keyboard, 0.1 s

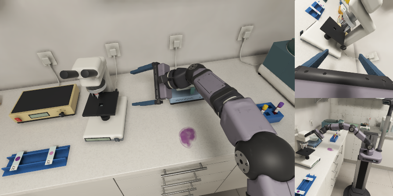R -82 463 522, -82 47 34, -3 -61 79, 128. Camera 1530, -4 71 70, 100 6 0

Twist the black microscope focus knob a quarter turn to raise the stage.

> r2 s1
